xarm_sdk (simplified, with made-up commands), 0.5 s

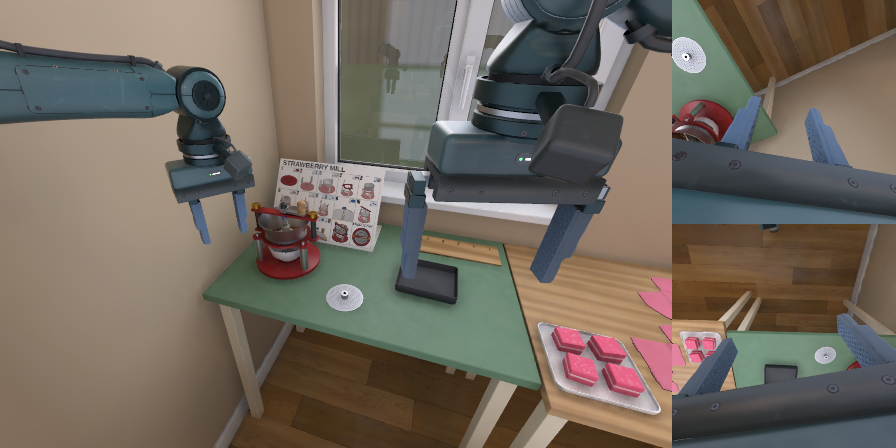R 334 -112 482, 0 0 -100, 0 100 0, 110. L 519 210 390, -1 1 -100, -60 80 1, 50. Base. Head 3 31. Camera 119 5 651, 85 4 -52, 5 -100 0
right.set_servo_cartesian([333.5, -112.2, 481.6, 180.0, 0.1, 180.0])
right.set_gripper_position(850)
left.set_servo_cartesian([518.5, 210.4, 389.8, 179.4, 0.0, -143.3])
left.set_gripper_position(385)
base.move(0.0, 0.0, 0.0)
head.move(2.9, 31.4)

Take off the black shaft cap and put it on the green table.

right.set_servo_cartesian([333.6, -112.4, 481.7, 180.0, 0.0, 180.0])
left.set_servo_cartesian([577.2, 145.6, 308.2, 179.7, 0.5, -114.0])
left.set_gripper_position(312)
